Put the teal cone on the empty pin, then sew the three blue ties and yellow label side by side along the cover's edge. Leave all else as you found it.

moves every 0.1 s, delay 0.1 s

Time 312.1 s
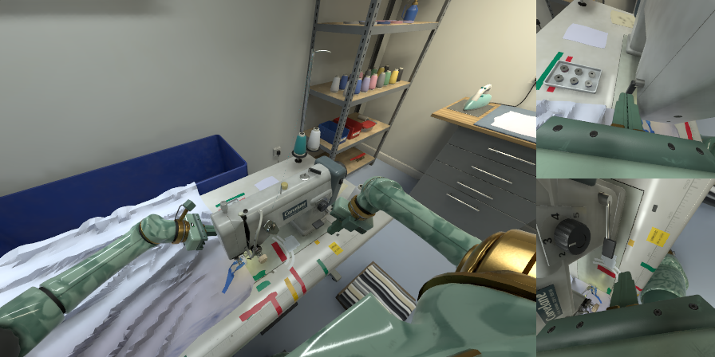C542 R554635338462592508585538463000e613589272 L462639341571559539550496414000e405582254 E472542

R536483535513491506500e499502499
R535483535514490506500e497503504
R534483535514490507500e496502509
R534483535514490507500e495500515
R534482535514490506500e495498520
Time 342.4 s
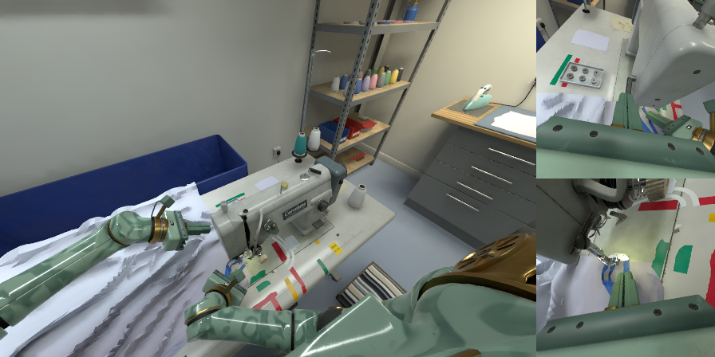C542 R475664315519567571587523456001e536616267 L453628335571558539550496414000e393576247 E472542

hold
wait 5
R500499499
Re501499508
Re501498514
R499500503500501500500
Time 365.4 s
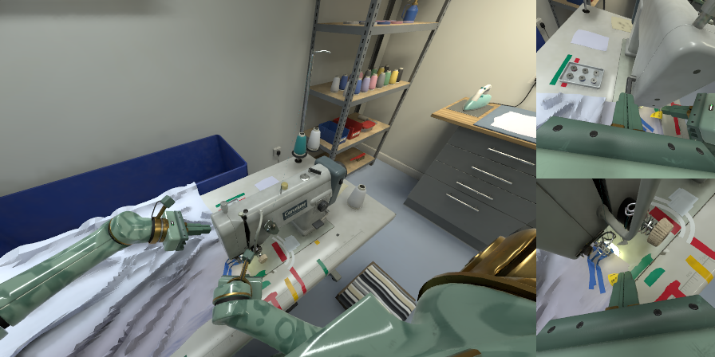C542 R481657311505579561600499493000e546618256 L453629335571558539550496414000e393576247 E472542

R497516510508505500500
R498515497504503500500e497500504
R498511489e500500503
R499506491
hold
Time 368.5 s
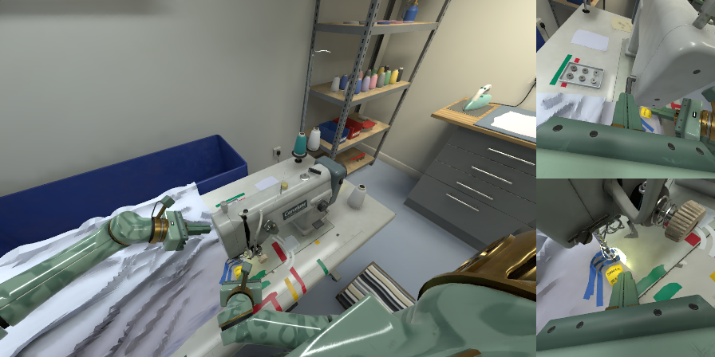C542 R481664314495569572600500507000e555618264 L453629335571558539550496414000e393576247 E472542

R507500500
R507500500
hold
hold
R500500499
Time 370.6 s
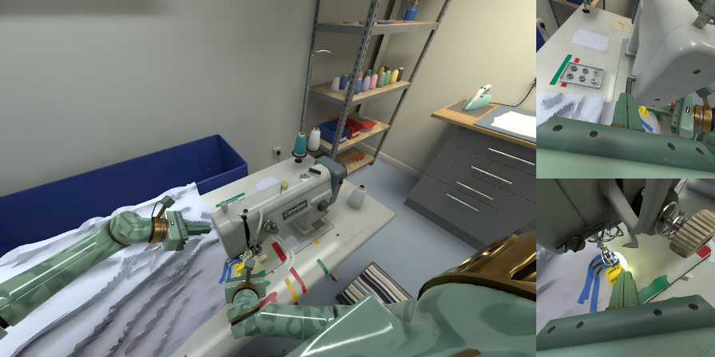C542 R481666318488567573599500516000e558618269 L453629335571558539550496414000e393576247 E472542

hold
hold
L514504508
L526510514
L522517512
L511520506
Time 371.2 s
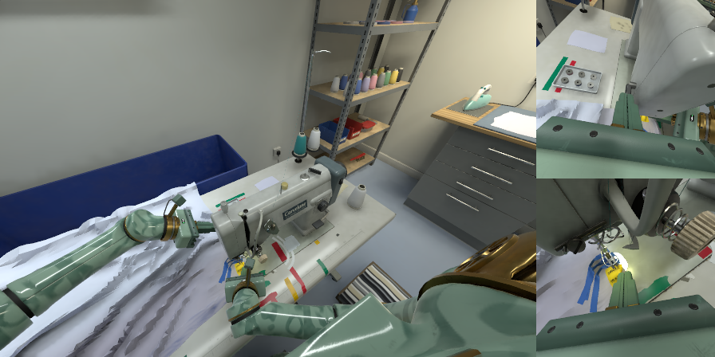C542 R481666318488567573599500516000e558618269 L460632339572558539550496414000e397577251 E472542

L507520505
L509519506
L504509504
L497501500
hold
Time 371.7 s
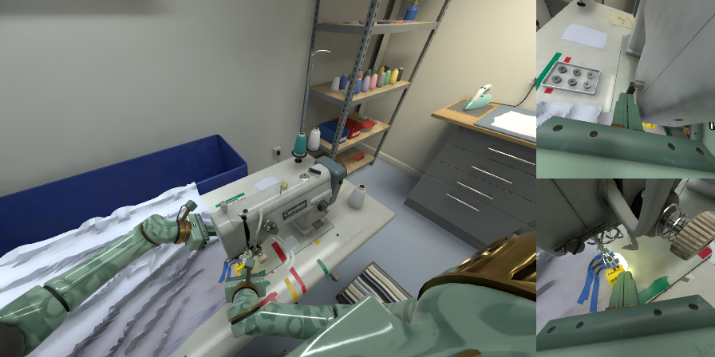C542 R481666318488567573599501516000e558618269 L463640341572558539550496414000e405582254 E472542

L498498499
hold
hold
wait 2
L501500500
hold
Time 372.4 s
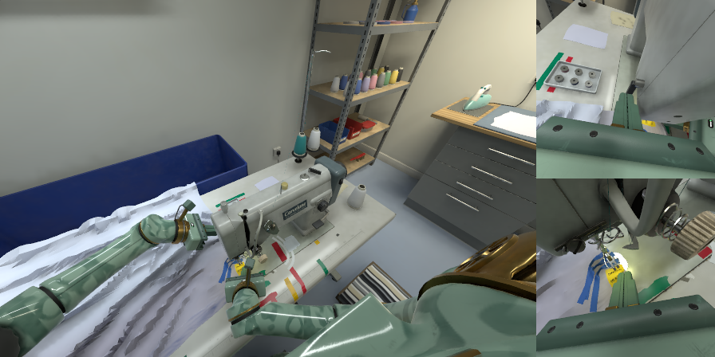C542 R481666318488567573599500516000e558618269 L462639341571558539550496414000e405582254 E472542

hold
L500500500
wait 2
R501498500
R502496500500500500514
R504496500
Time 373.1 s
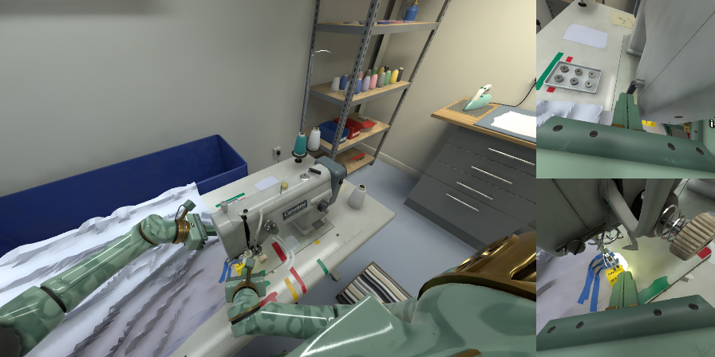C542 R481665318488567573599500516001e559618269 L462640341571558539550496414000e405582254 E472542

R506497500
hold
R503497499499500499497
R512488492496499498500e512499498
R526480484491498496496e523498492
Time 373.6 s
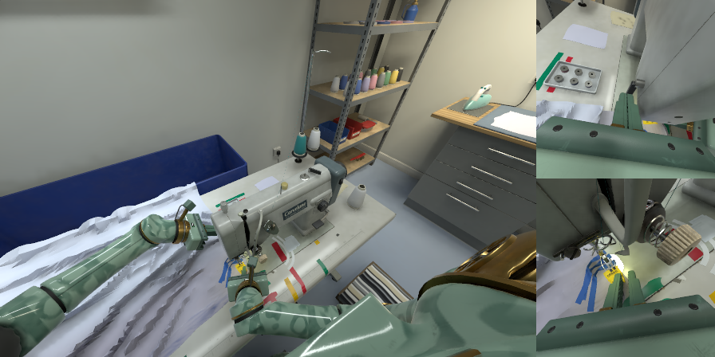C542 R484663317488568572599500516011e561617269 L462640341571558539550496414000e405582254 E472542

R540482484484497493500e531496490
R548488488480497491495e532494491
R549490496481498493500e532492495
R548488505483501497500e531490498
R546486514486505502500e530489502
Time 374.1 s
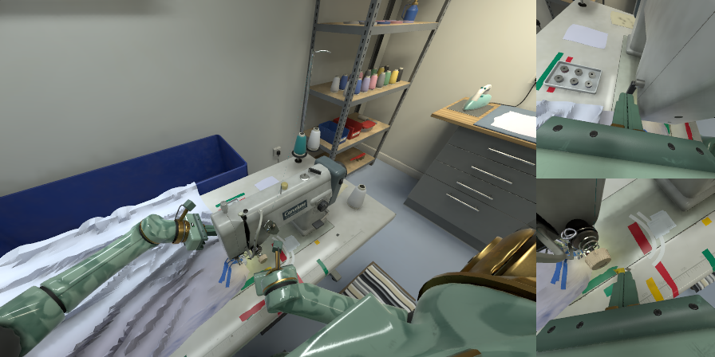C542 R509654312494589546598496521000e580613265 L462640341571558539550496414000e405582254 E472542

R545484521488508505500e531486507
R543483525490509506500e531484510
R542482526490509506500e530481512
R542482526490509506500
R541482526490509506500
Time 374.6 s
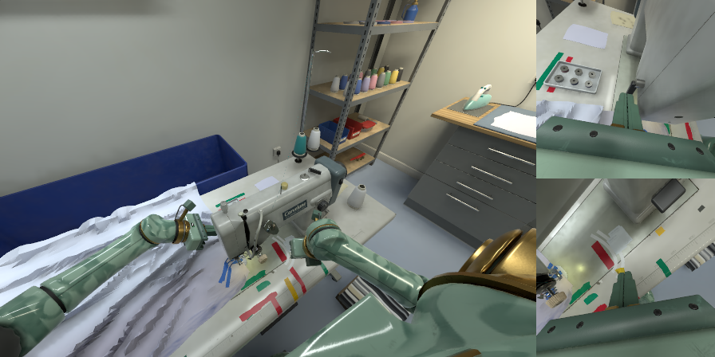C542 R530646324490595529599508507000e594606269 L462640341571558539550496414000e405582254 E472542

R542482527490509507500
R541481527490508507500
R540480527492507507500e522476510
R538480528495505508500e517482504
R538479530501501510500e511491494
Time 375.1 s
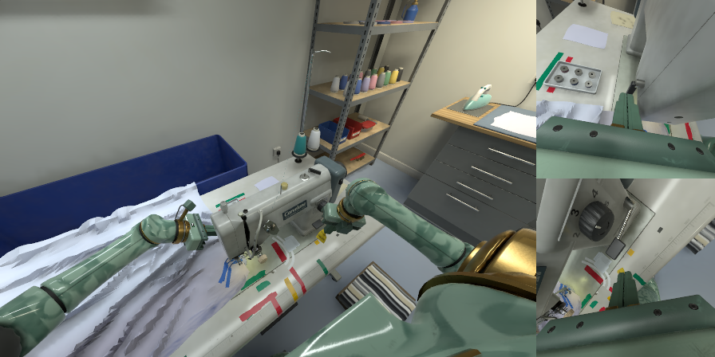C542 R552636339480597515597521490000e608593275 L462640341571558539550496414000e405582254 E472542

R537479531507497512500e505499487
R538479532510496513500e500503489
R538479533511495513500
R537478533511495513500
R536478533511496513500
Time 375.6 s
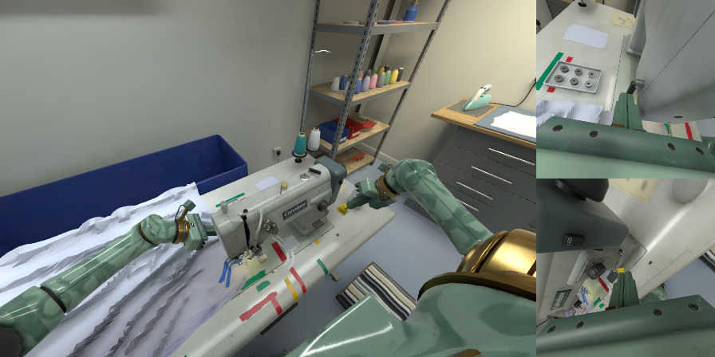C542 R575623358454585527588547502000e611591273 L462640341571558539550496414000e405582254 E472542

R534478533511496513500e495499518
R529479535511495513500e494497526
R518481540511494513500e491494535
R506484543511494512500e487492542
R494485548511494513500e480489549
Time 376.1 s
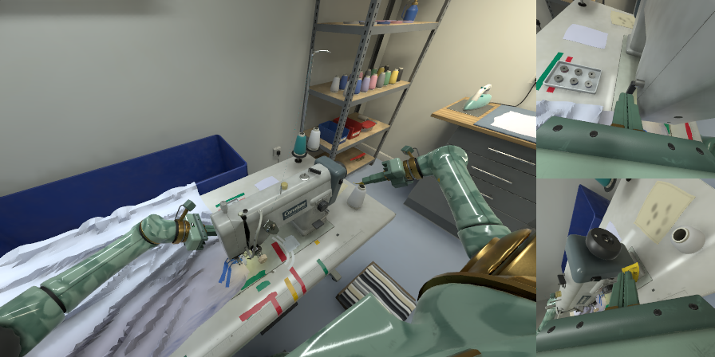C542 R587613376433566535574564519000e609589284 L462639341571558539550496414000e405582254 E472542

R488488547509495512500e476485551
R490492531506497507500
hold
hold
hold
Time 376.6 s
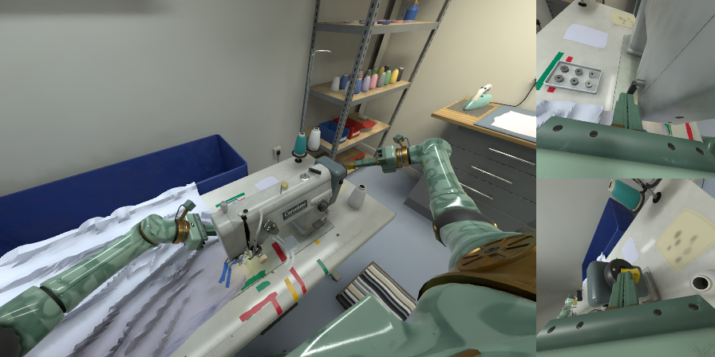C542 R584609392423551537562571532000e601583303 L462639341571558539550496414000e405582254 E472542

hold
hold
hold
hold
R509509485501499490500 L503508508
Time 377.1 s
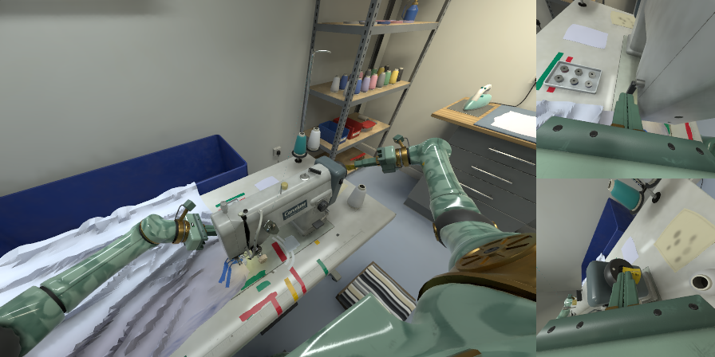C542 R584609392423551538563571531000e601583303 L462639341571558539550496414000e405582254 E472542

R518518471502498480500 L506515516
R519521466503497477500 L510511514
R514522465503497478500 L511504508
R503524465505500483500 L509502500
R494525465507502489500e490531453 L505501494
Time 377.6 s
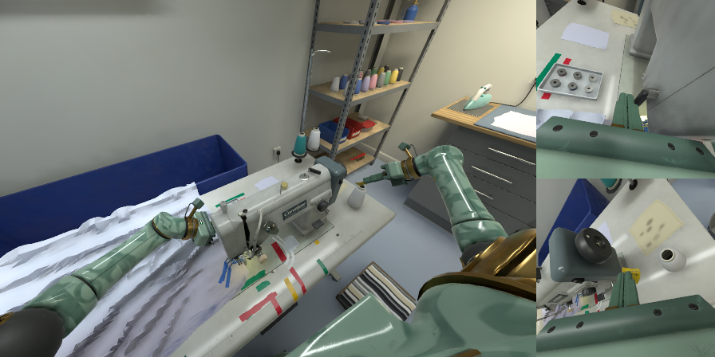C542 R591621374446574540583541537000e607592282 L466644346572558539550496414000e415584259 E472542

R488527465508503492500 L499499492
R484528465508504493500 L493498489
R481527464509504493500 L490495487
R478526464509504493500 L489491487
R475525468508503493500e458521456 L492487489
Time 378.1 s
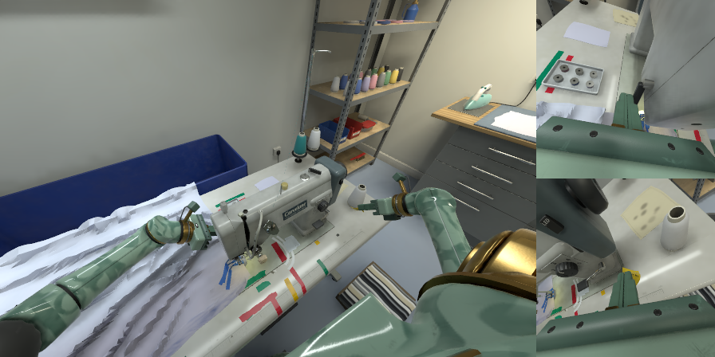C542 R583634357458573554590524536000e597605260 L463643343571558540551497414000e409584256 E472542

R471526472506501493500e454517462 L495485491
R466525477505500492500e454513469 L498483493
R462523481505499491500e455509473 L500482495
R460523483504499492500e455505476 L501487499
R462521484503499492500e462501477 L499490502
